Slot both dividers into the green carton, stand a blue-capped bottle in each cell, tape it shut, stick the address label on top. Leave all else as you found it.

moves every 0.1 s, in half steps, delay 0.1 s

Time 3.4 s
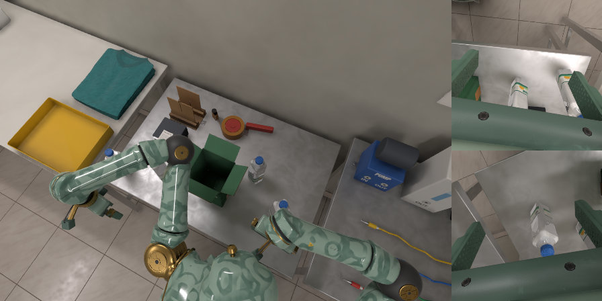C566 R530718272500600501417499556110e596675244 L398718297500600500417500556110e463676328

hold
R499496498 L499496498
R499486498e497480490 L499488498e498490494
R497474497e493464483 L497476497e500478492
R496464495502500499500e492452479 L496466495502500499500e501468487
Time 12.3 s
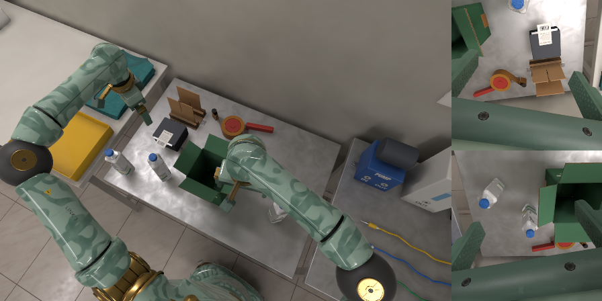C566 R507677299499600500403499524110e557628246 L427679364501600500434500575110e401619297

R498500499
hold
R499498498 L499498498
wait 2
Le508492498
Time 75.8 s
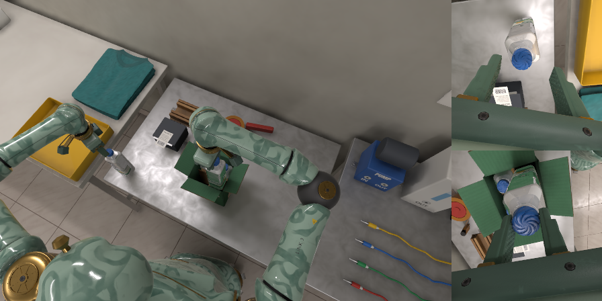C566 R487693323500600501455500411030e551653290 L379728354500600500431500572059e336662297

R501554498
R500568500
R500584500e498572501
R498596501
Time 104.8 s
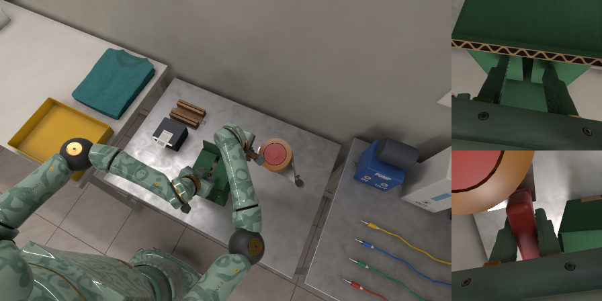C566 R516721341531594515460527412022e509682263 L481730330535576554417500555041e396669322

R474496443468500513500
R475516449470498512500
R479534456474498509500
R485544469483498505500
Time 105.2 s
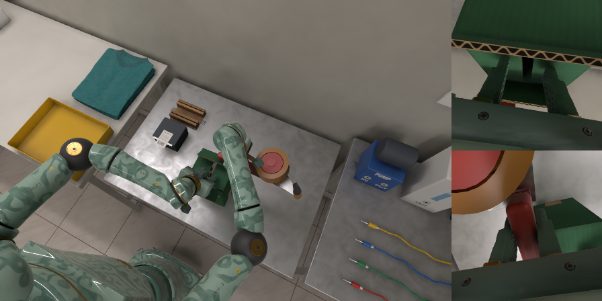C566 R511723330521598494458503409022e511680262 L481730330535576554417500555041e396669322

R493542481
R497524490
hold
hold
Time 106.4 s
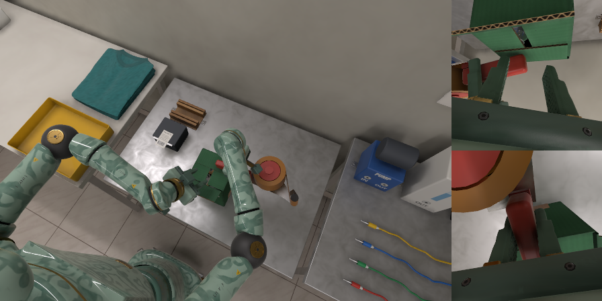C566 R510729327519598492459500409022e511683261 L473717323548571552440483578041e386658328

L474486482516532506500
L474492480516534506500
L471496479516534506500
L469500478519532507500
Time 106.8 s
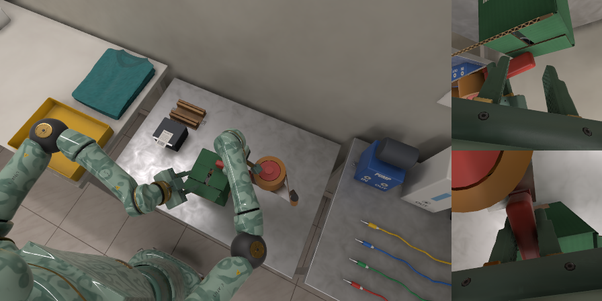C566 R510729327519598492459500409022e511683261 L468715318557567547462471588041e380656332

L468504474517532508500
L470508473516532506503e477492508
L474518482516530506500
L486530494514528506500
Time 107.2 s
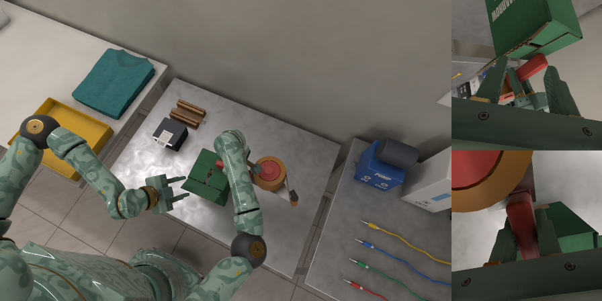C566 R510729327519598492459500409022e511683261 L462718313564565542484458589044e375655333

L506540513507518504500
L521540531
L520510540
L513474538496500501497e490466501
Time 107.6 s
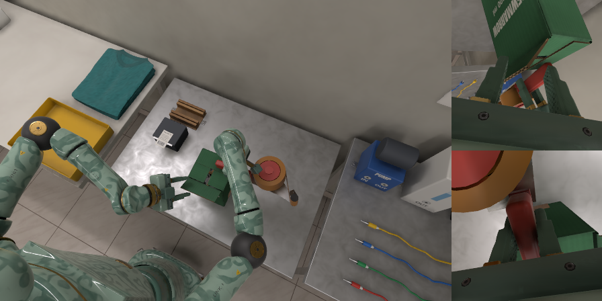C566 R510729327519598492459500409022e511683261 L464725318566565538493455589044e373659334

L511462539485500506500
L515468539474500511495
L521478544467500515500
L526490547465500516495
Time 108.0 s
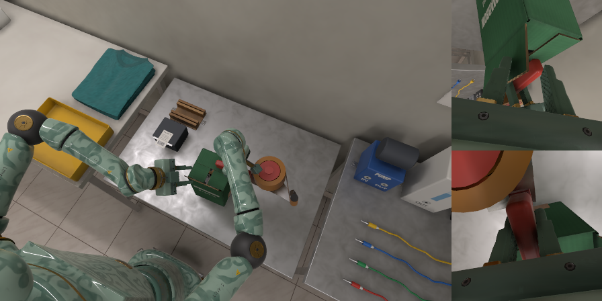C566 R510729327519598492459500409022e511683261 L467718327560575527496469595037e371648334

L525506545466500514500
L523518544466500514500
L521532538470500512500
L517540533476500511500
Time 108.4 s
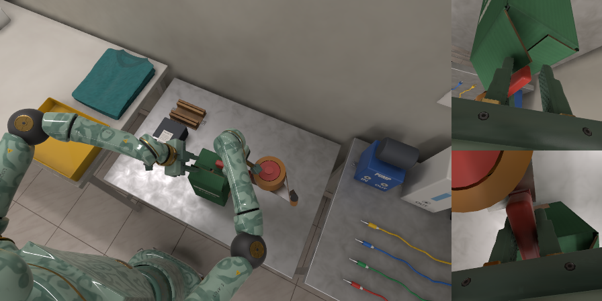C566 R510729327520598492458500409022e511683261 L472721337553585508497493600032e375650333

L512544521485500506500
L508542514494500502497
L504528507
hold
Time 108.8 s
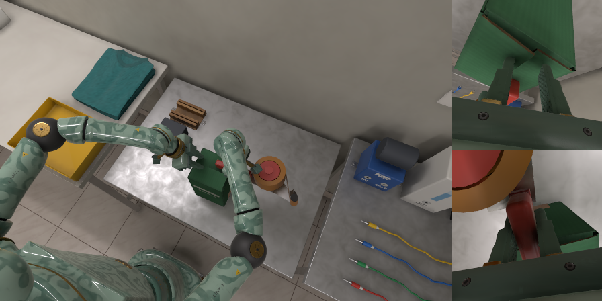C566 R510729327519598492459500409022e511683261 L474729340550587501497500600029e378659332

hold
hold
hold
hold
R512484492503504497500
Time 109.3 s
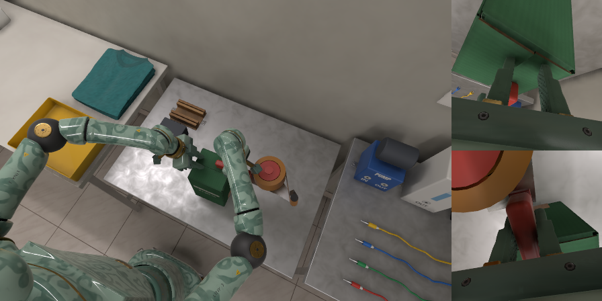C566 R510729327519598492459500409022e511683261 L474729340550586501497500600029e378659332

R523468487513510503500
R520466490530520510500
R510472497547530518500
R506474500553536520500
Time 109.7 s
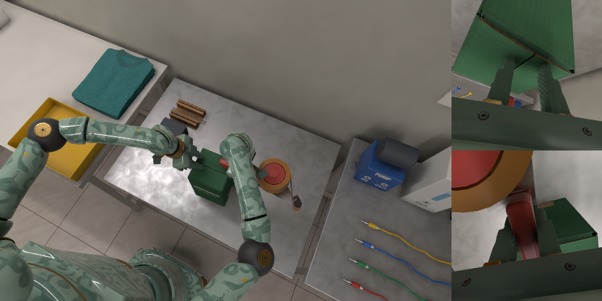C566 R513724326513599505449511415022e519685251 L474729340550586502497500600029e378659332

R506470500554538522500
R506468500554538522500
R508468500554536522500
R510468499553536520500
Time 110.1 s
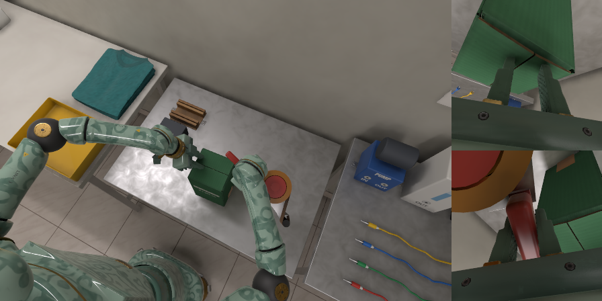C566 R514719326502593538427527438022e525690237 L474729340550586502497500600029e378659332

R510468499553538520500
R510466497554538522500
R510466497554536522500e488544429
R511466495554536522500
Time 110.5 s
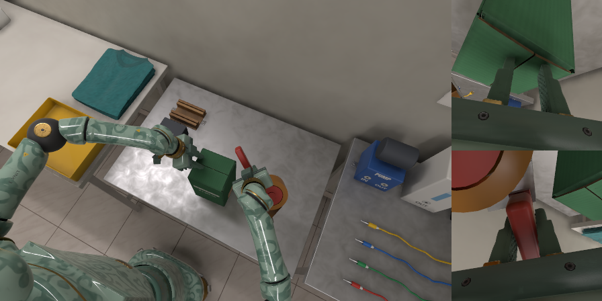C566 R517711326503567574407530477022e526700216 L474729340550586502497500600029e378659332

R513466494554538522500
R513464494554538522500
R512462492554538522500
R512462492554538522500e405600493
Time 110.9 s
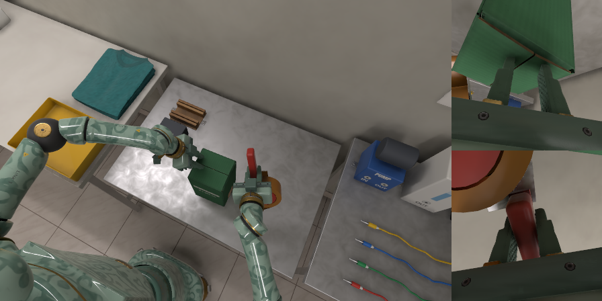C566 R520704325517534593402514513022e517714207 L474729340550586502497500600029e378659332

R514464490554536522500
R514470490547532520500
R508476492536528517500
R492486500522516511500
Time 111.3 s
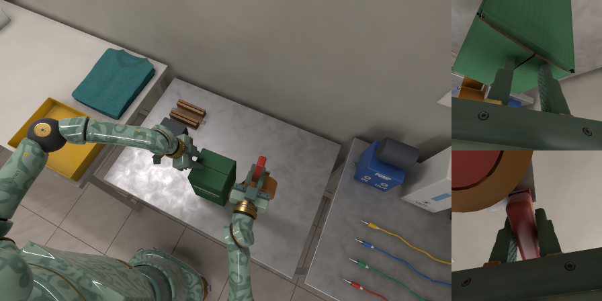C566 R523698323534507594407491535022e500728208 L474729340550586502497500600029e378659332

R476494511
R467498517
R467498515
R478498510500500500500
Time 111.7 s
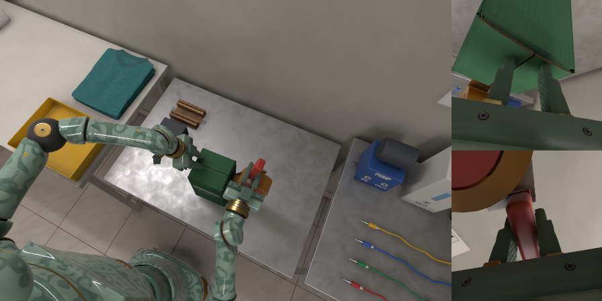C566 R519696324541500591410485541022e487734213 L474729340550586502497500600029e378659332

hold
L499502498
hold
R494496502
R494484502
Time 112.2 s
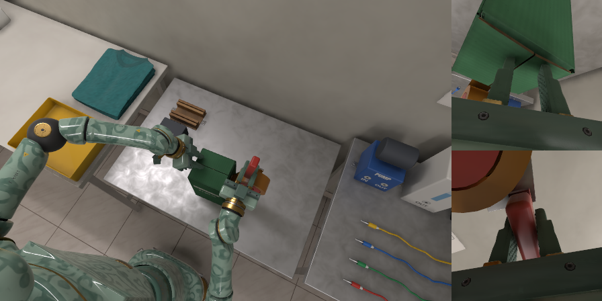C566 R518696324542500591410487541022e486734214 L474729340550586502497499600029e378659332

R496470501
R496462501
R497458503
R496456501
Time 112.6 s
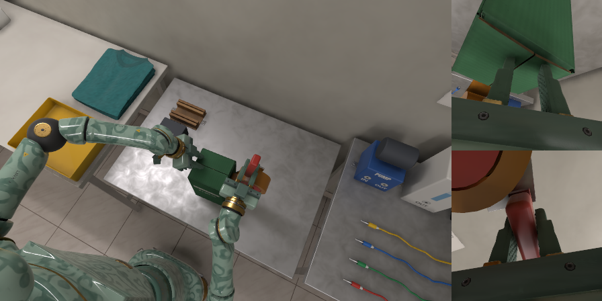C566 R518691324542500591410486541022e489733217 L474729340550586502497499600029e378659332

R498456501
R500460500
R500460500
R493464504
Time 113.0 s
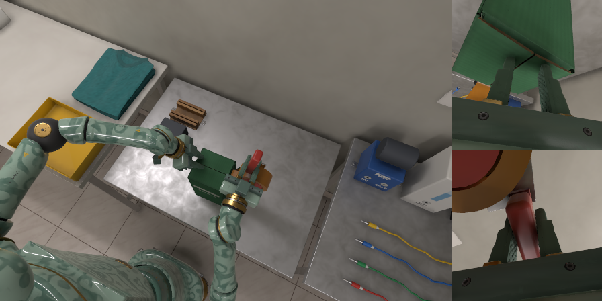C566 R519683324541500591410485541022e491731221 L474729340550586502497500600029e378659332

R485468506
R478480510
R474494511
R481506507e490504503
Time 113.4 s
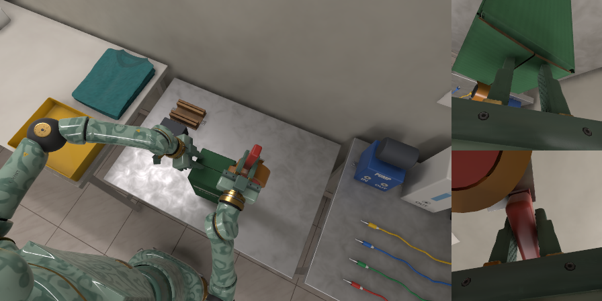C566 R515678326541500591410483541022e489731227 L474729340550586502497500600029e378659332

R492514502e497504490
R498520499e498506486
R500522500e494506485
R499522502e497504488
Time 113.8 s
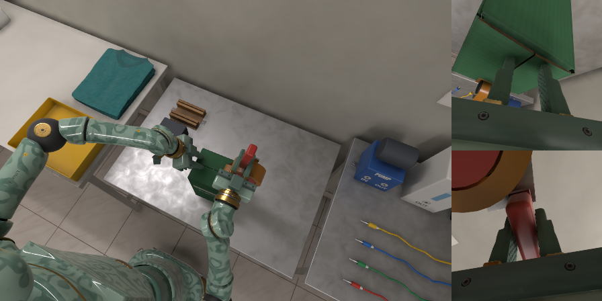C566 R514680326541499591410481540022e489731225 L474729340550586502497499600029e378659332

R501516502
hold
hold
R512510497
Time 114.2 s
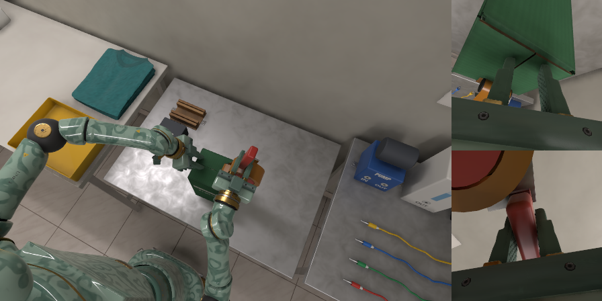C566 R514681326541498591411479540022e488732225 L474730340550586502497500600029e378659332

R521506492
R526500489
R524492489
R515482494
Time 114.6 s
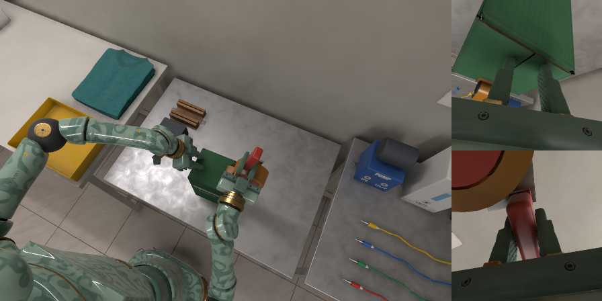C566 R518680324541500591410482540022e492731223 L474730340550586502497500600029e378659332

R503470497
R490472503
R481482505
R476490509
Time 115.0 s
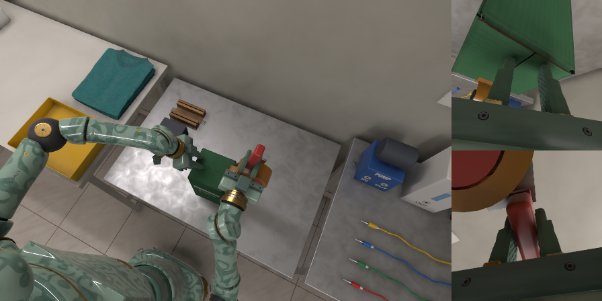C566 R517676325541500591410483541022e493729226 L474730340550586502497500600029e378659332

R476496511
R483506507
R492516502
R499520498
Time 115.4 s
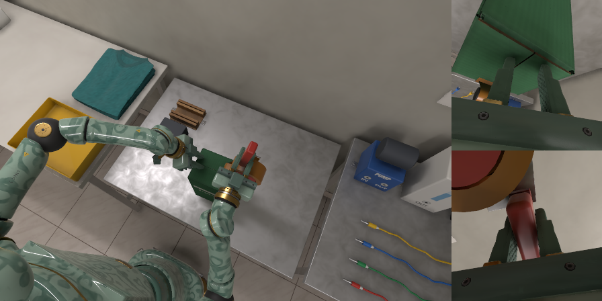C566 R514677327541500591410483541022e489730227 L474730340550586502497500600029e378659332

R499520498
R499518498
R498518499
hold
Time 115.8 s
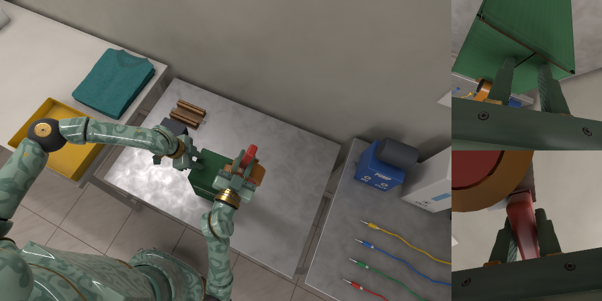C566 R514680326541499591410481540022e488732225 L474729340550586502497500600029e378659332

R500516500495500497500
R501514502
hold
R501512502
R510510497
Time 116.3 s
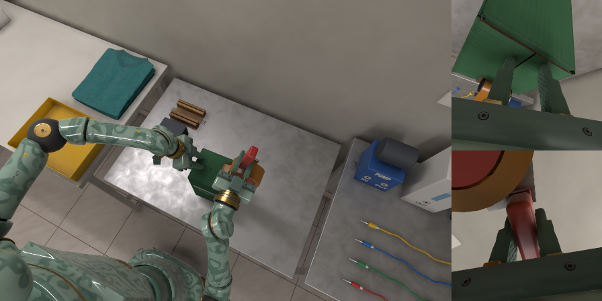C566 R514681326541499591411480540022e488732225 L474730340550586502497500600029e378659332

R519506493
R524500489
R524494489
R517486493
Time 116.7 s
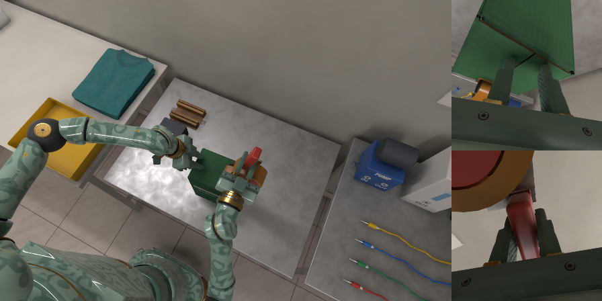C566 R517680325541500591410481540022e492731223 L474730340550586502497500600029e378659332

R505474496
R499468498
R496470499e511488516
R490476503e505492517
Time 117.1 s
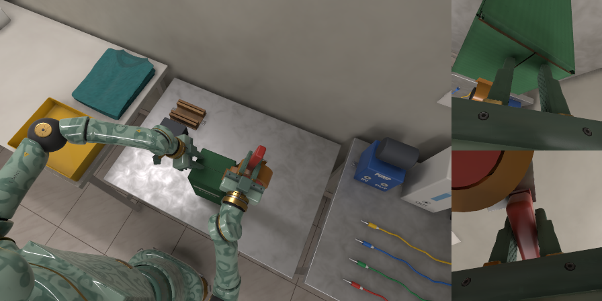C566 R519676324541500591410483541022e494728225 L474730340550586502497500600029e378659332

R481486507e493498519
R476492509e485504519
R474496509e483504515
R483506507
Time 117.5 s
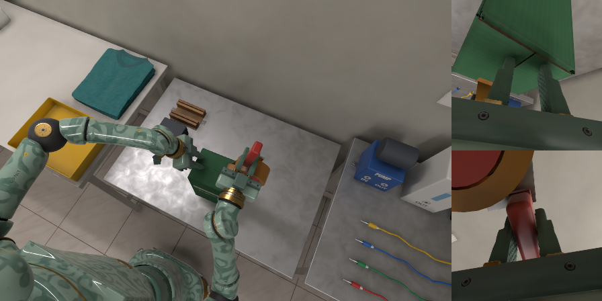C566 R515674326541500591410483541022e492729229 L474730340550586502497500600029e378659332

R494514502
R499520498
R499518498
R499518498
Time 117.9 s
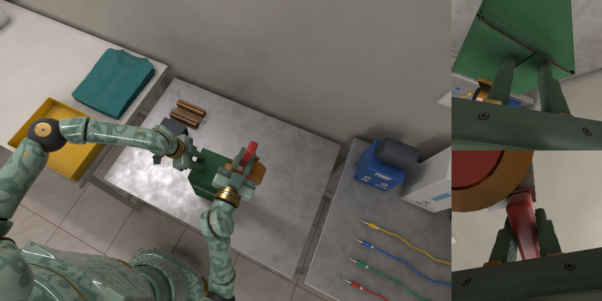C566 R514677327541500591410483540022e491730227 L474730340550586502497500600029e378659332

R498518499
R498518499
R499516498
R500516500
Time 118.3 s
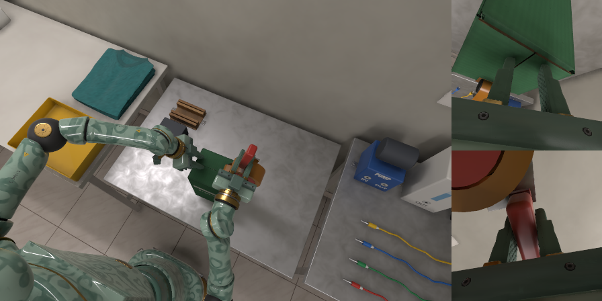C566 R514680326541499591410481540022e489731224 L474729340550586502497500600029e378659332

hold
hold
hold
R512510497
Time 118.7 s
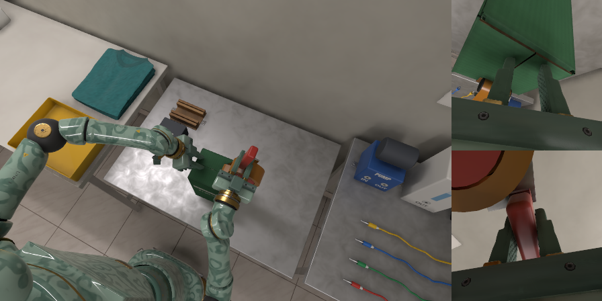C566 R514681326541499591411480540022e489731224 L474730340550586502497500600029e378659332

R521506492
R526498489
R524490489
R515480494
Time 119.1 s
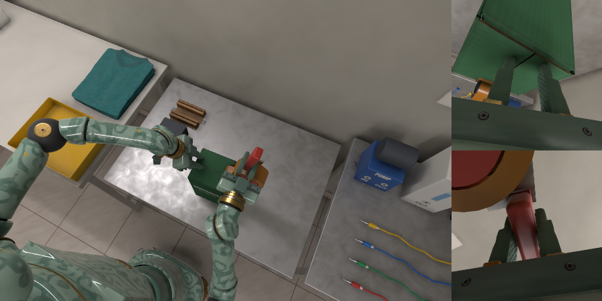C566 R518680325541500591410482540022e493730222 L474730340550586502497500600029e378659332

R503470497
R498466499
R496466499
R492472502
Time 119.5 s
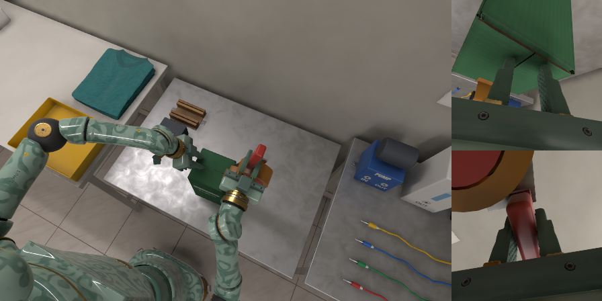C566 R519674324541500591410483541022e495728226 L474730340550586502497500600029e378659332

R483480507
R476490509
R474496509
R483506507
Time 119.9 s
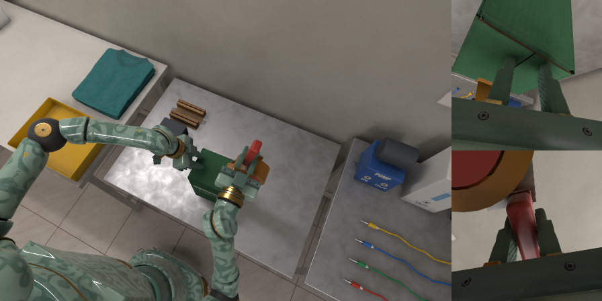C566 R515672326541500591410483541022e493728230 L474730340550586502497500600029e378659332

R492516502
R498522499e498508480
R499524496e500508479
R499524498e497508480
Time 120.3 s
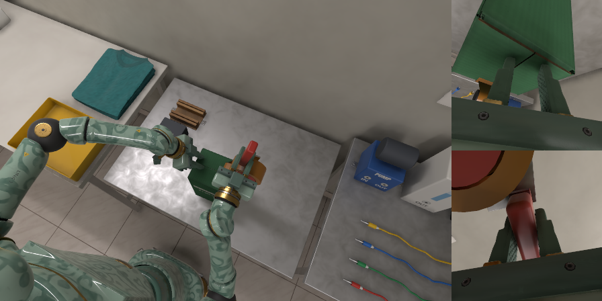C566 R514677326541500591410483540022e492729227 L474730340550586502497500600029e378659332

R499522498e493508483
R498522499e493506483
R498520499
R500516500
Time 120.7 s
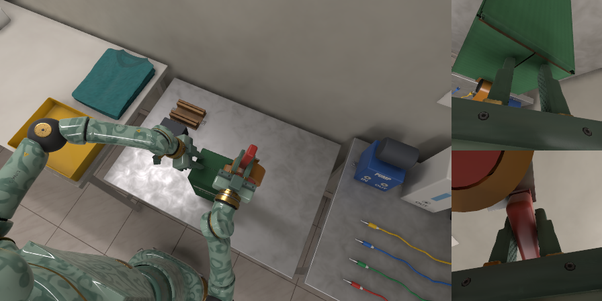C566 R514680326541499591410481540022e490731224 L474729340550586502497500600029e378659332

R501514502
R501514502
hold
R501512502
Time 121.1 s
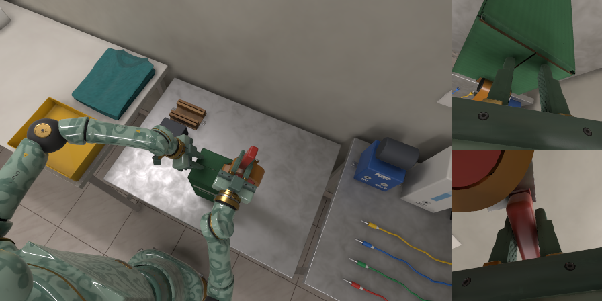C566 R514681326541499591411479540022e490731224 L474730340550586502497500600029e378659332

R510510497
R521506492
R526500489
R524494489
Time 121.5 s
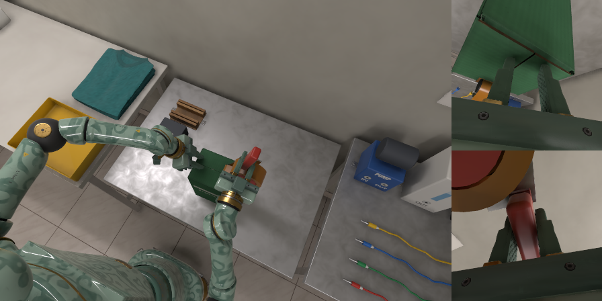C566 R517681325541500591411480540022e492730222 L474730340550586502497500600029e378659332

R515484494
R505472496
R499466498
R498466499
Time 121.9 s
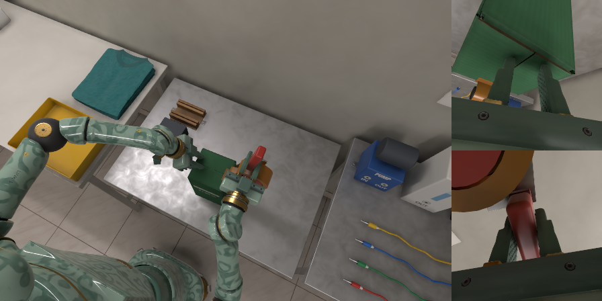C566 R519677324541500591410483540022e496728224 L474730340550586502497500600029e378659332

R498468499
R498470501
R490476503
R481484507
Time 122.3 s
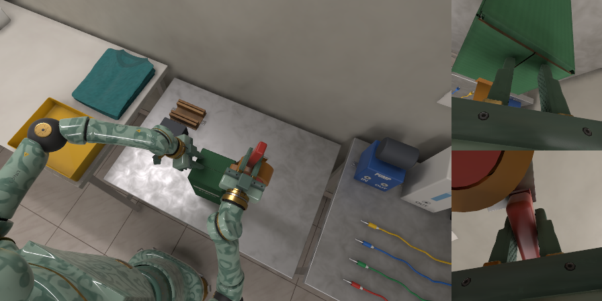C566 R518671325541500591410483540022e497726228 L474730340550586502497500600029e378659332

R476492509
R476498509
R483506507
R492516502
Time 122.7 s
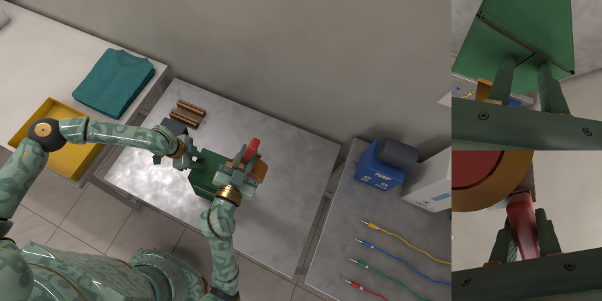C566 R514671327541500591410483541022e493727231 L474730340550586502497500600029e378659332

R498520499
R499522498
R499520498
R499522498
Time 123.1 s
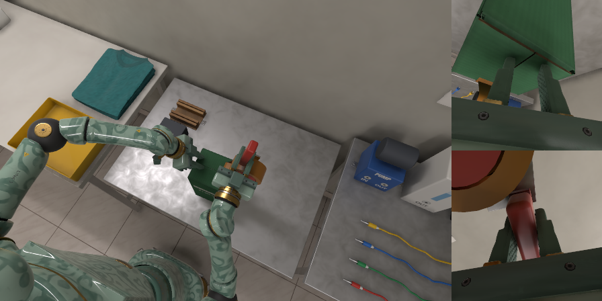C566 R514676327541500591410483540022e492729227 L474730340550586502497500600029e378659332

R499520498e499506482
R498520499e500506484
R498520499e496506485
R499518498e494506487
